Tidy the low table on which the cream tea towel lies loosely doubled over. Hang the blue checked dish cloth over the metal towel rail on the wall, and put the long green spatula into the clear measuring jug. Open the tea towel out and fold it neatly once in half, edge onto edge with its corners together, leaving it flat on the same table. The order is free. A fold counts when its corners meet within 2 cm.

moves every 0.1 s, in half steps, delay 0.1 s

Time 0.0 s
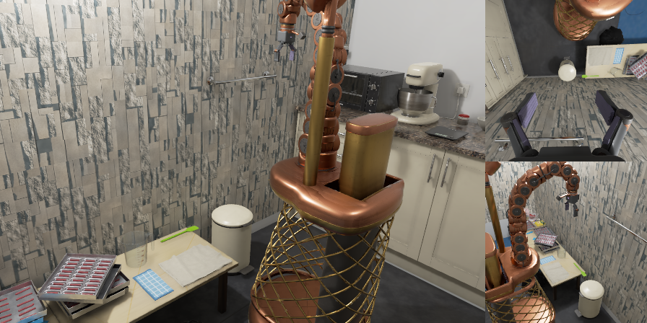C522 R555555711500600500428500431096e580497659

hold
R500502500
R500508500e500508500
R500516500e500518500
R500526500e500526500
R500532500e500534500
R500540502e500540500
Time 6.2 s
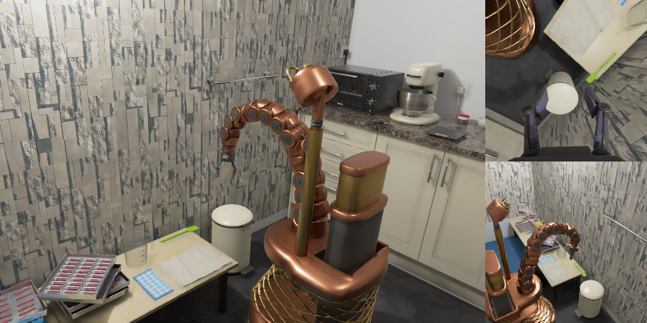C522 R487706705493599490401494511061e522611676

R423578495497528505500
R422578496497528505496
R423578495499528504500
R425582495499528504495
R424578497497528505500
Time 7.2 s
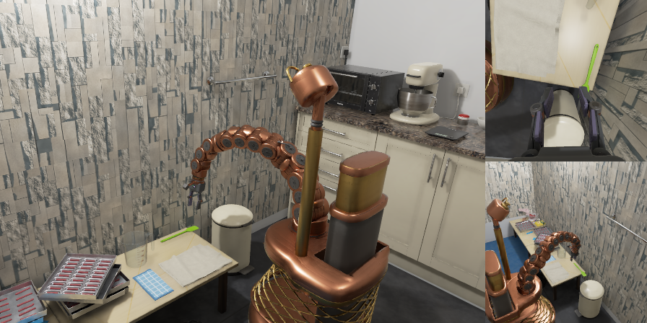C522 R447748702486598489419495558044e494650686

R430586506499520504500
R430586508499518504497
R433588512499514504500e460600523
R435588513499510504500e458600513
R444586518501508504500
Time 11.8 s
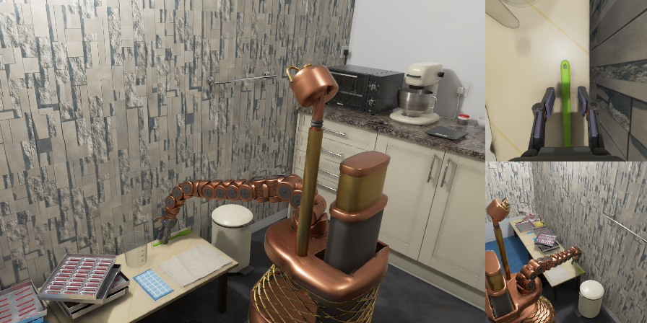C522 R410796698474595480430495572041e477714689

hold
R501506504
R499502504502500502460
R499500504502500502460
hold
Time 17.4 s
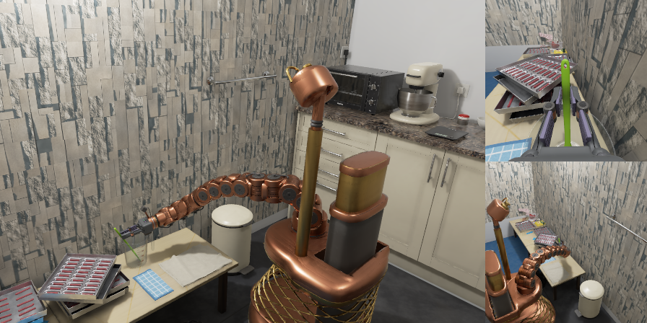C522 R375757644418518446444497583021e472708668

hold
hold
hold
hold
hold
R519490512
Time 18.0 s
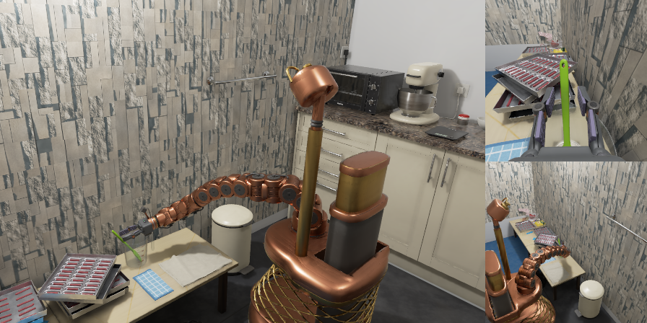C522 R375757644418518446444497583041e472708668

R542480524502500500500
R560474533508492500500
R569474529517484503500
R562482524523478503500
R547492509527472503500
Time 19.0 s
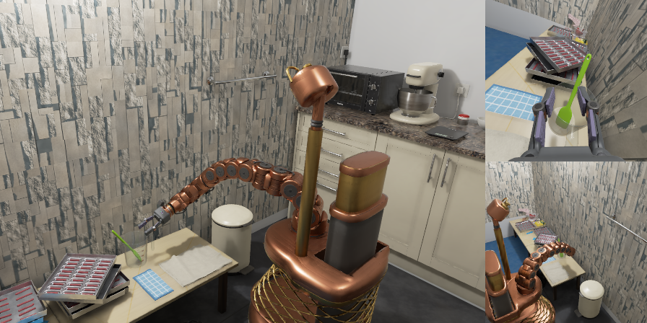C522 R399752653437536432423467554041e480687684

R537500503529474504500
R537500503527474503500
R538500505527474503500
R536504505529474504500
R536506505529474504500
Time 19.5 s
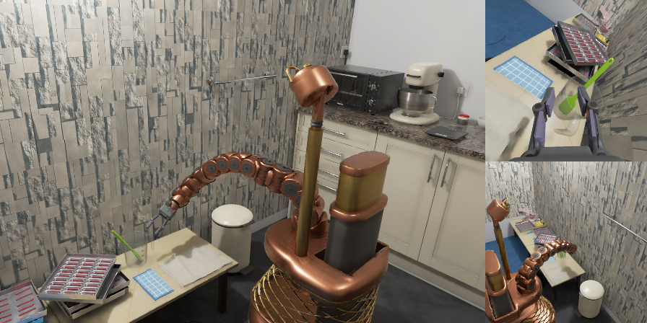C522 R409753654451552430415453524041e482678686

R535508503529474502500
R534510505529474502500
R531514504531474502500
R532518506531474502500
R532522506531476502500
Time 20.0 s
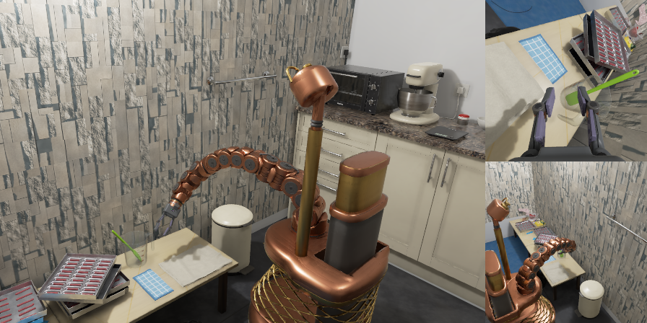C522 R418756655465569437415448490041e482671684

R529526504531476500500
R527530505531478500500
R527534505531478502500
R527536503531478502500
R526536505533478501500
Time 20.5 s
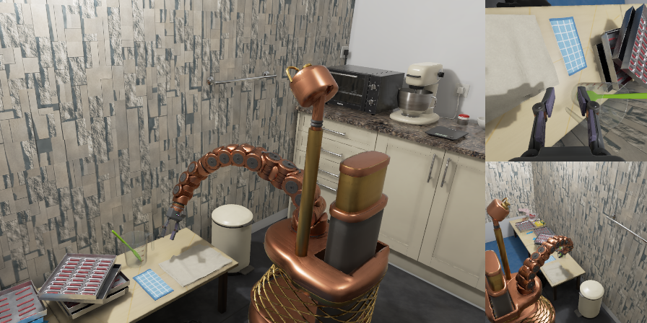C522 R426765657474584452422453459041e480667677

R524536505533478499500
R524536505533478499500
R526538505533478501500
R527538505533478501500
R526538505533478501500
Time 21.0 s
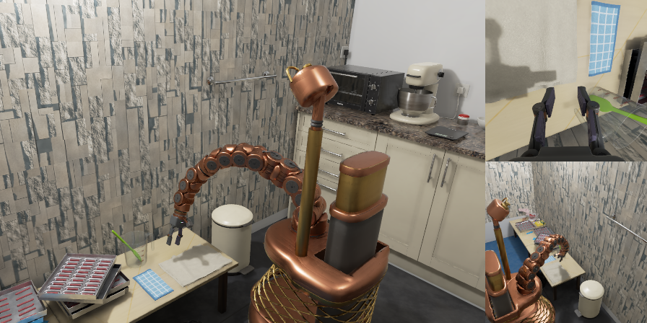C522 R432775658481595474434468432041e479667665

R524536505533478501500
R526536505533480499500
R526536505533480499500
R523534503531480502500
R519530504529482502500
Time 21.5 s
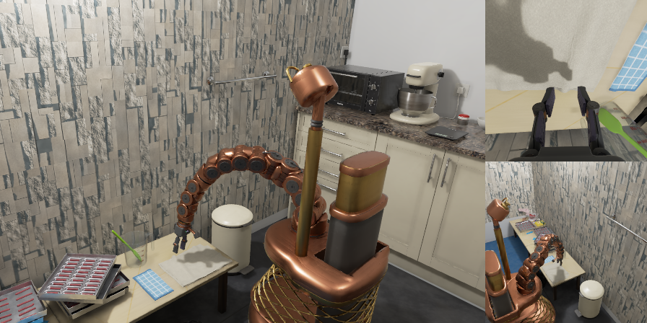C522 R438785660482598498449489415041e479671652

R517524503522486499500
R513516502516490501500
R508508500
hold
hold
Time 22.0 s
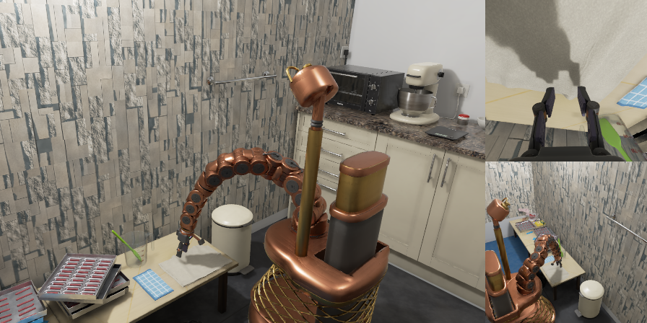C522 R441788660481598509456499410041e480674645

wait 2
R500520500
R500538500
R502544500
R500534500500500500500
R498518500
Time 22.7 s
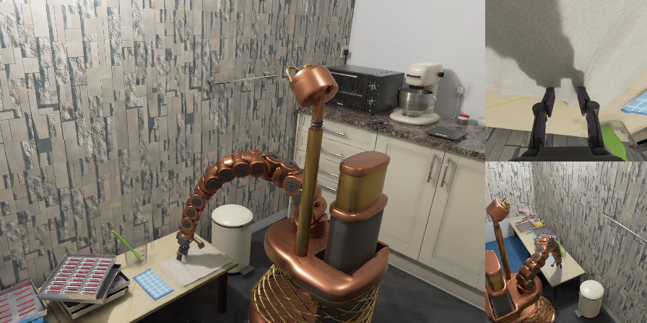C522 R441796661481598509456500410041e479681647

R495506503
R484504513
R471504526
R458506543
R450506553
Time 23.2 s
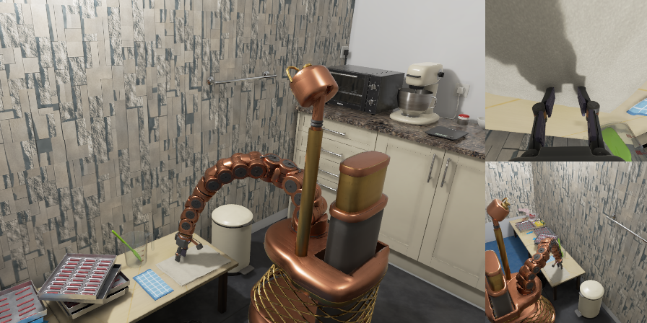C522 R437796664481598509456500410041e478683653

R441504559
R443504561
R443506561
R441506561
R443506559
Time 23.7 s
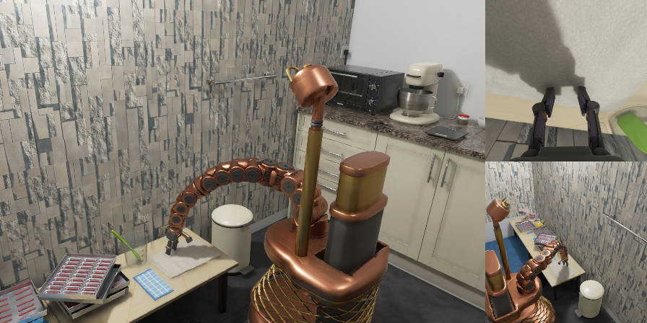C522 R421796679482598509456500410041e474693668

R443504559
R449504551e486552521
R456506546e484550510
R463506536e485550499
R473506530e491550498
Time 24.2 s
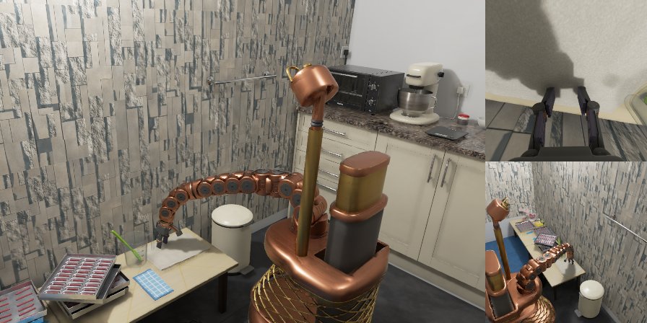C522 R408796692481598509456500410041e470707674

R480504521e494554493
R489492515
R499472504502498502500
R510462508502490500497
R526466515501478496500
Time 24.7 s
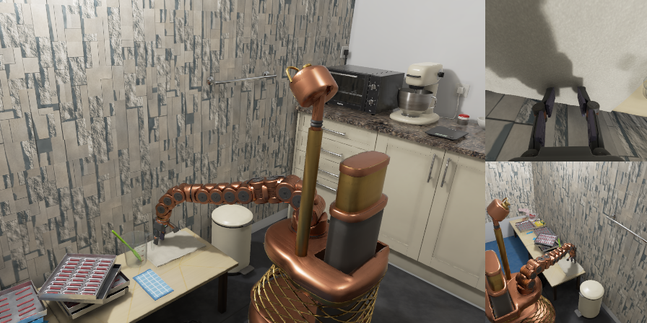C522 R405793696481598509457500410040e469705674

R534482526499468494500
R535490530499464494500
R535500530501464494500
R535498530501464494500
R533498530499464494500
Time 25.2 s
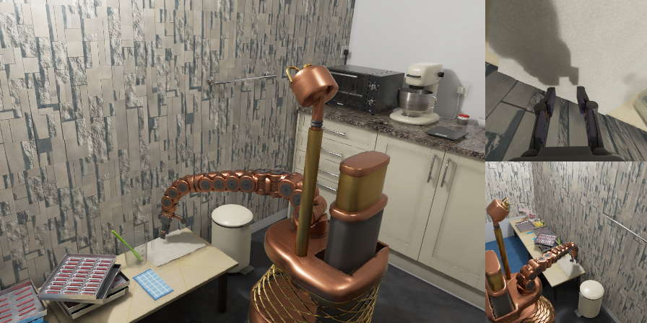C522 R413790703484599505485503401038e474699684

R533498532499464494500
R535500532501464494500
R535498530501464494500
R533498530501466494500
R533500532501466494500
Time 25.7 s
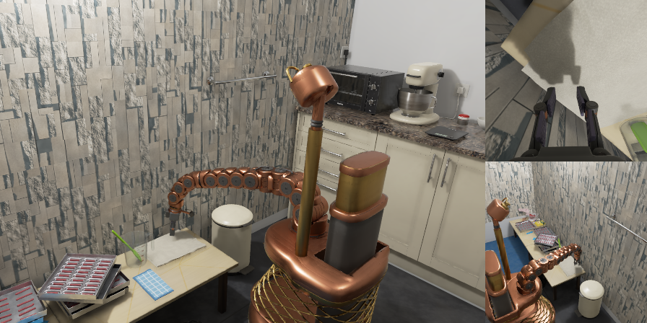C522 R422789711488599501519503402038e480699693

R535500530501464494497
R535500530501464494497
R535500530501464494500
R535500532500464492500
R533498530501466494500e510504520
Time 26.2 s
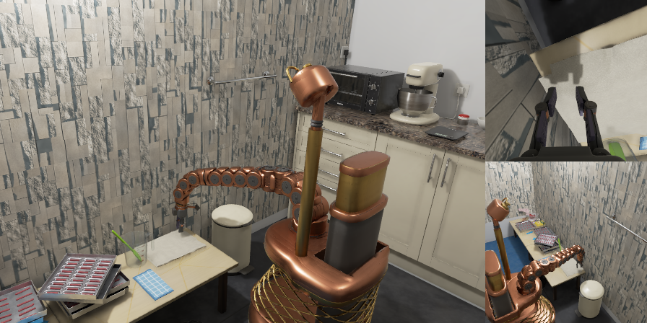C522 R431789720494600499550502413035e484700699

R530500527501470494500e511496516
R525500521499474496500e507500515
R518500517499480496500e506506511
R510500510500488498500
hold
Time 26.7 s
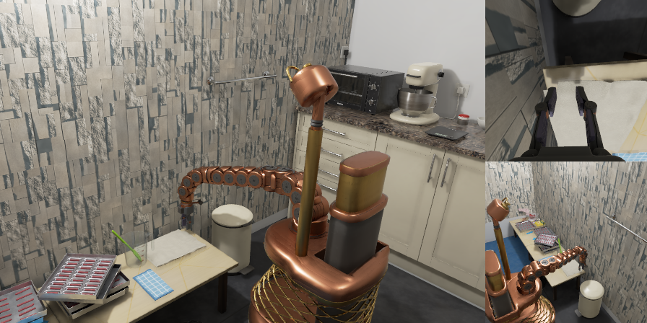C522 R437789726498600498569500427035e487700703

hold
hold
hold
hold
R497512505502498498500e491520494
R494526509501496496500e485542489
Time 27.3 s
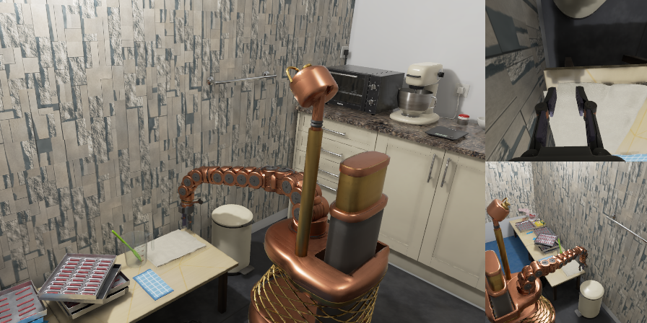C522 R437789726499600498570500428035e486701703

R495534507501496496500e481554486
R495530507502496498500e485552485
R496528503e491552486
R498522502502498500490e496540489
R502512500e493498495
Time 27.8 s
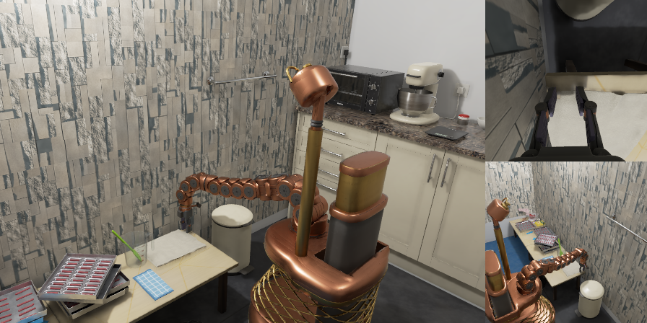C522 R437797728501600499572498430034e483715699

R505504493500500500482e487466497
R509506492e491460498
R510506490502500500490e494466499
R509506492502500500492
R511508492500500500493
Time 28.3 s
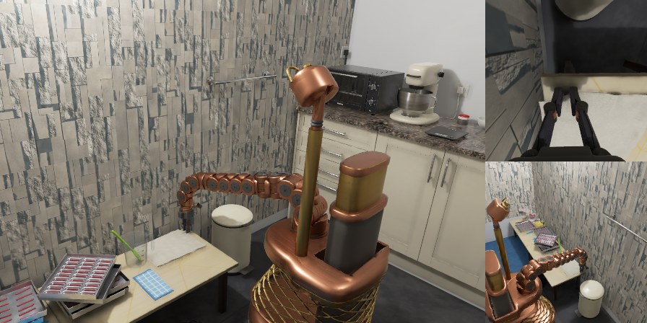C522 R438797726501600499572498431010e482707699

R507508494500500500495
hold
hold
R502508498
hold
hold
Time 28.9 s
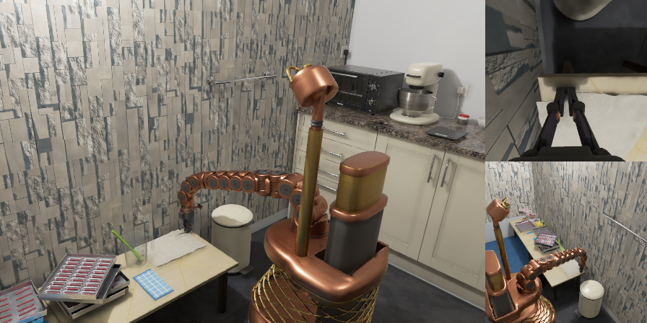C522 R438797726501600499572498431006e482705699

hold
R512490487
R521472475
R528452468
R532444465
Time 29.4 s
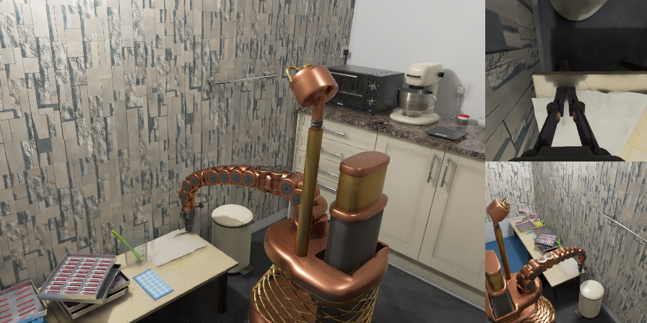C522 R442792721501600499572498431006e482693698

R533438463
R540436457
R545432452
R548428445
R553428438500500498500
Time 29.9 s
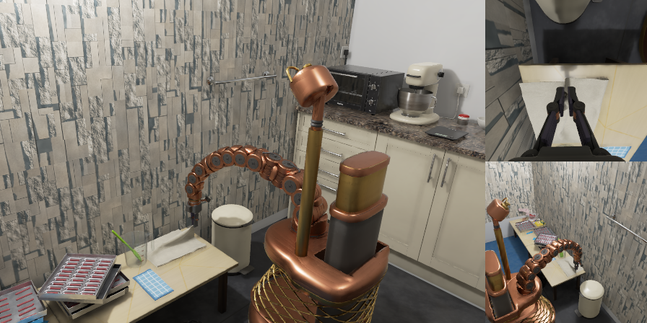C522 R453775710501600499572499431006e487667690

R558434433
R562446426
R566472423
R569500420500500498500
R567528421
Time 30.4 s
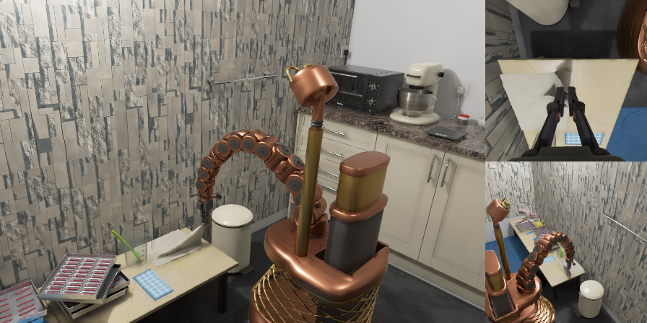C522 R470765691500600500572500430006e494649676

R564544424
R563556428
R563562430
R559566431
R556568435
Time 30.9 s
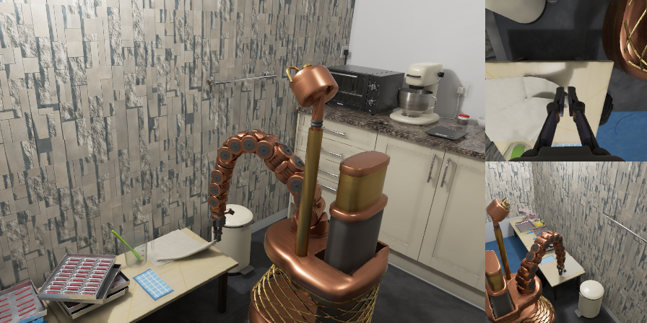C522 R487780672501600500572500430006e495657667

R553568440
R546566446500500502500
R540554455
R530538467
R513520483
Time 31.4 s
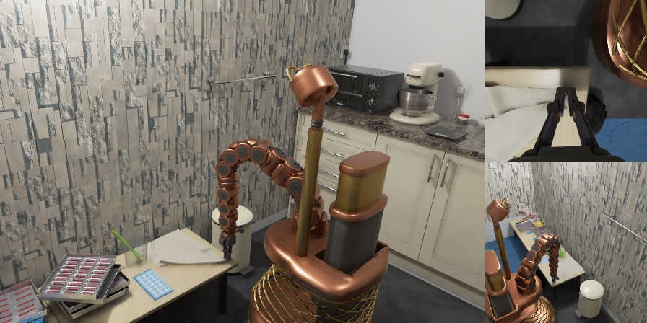C522 R499795659500600501572500430006e493672662

R505508493
hold
hold
hold
R507500493
R513500485500500500524
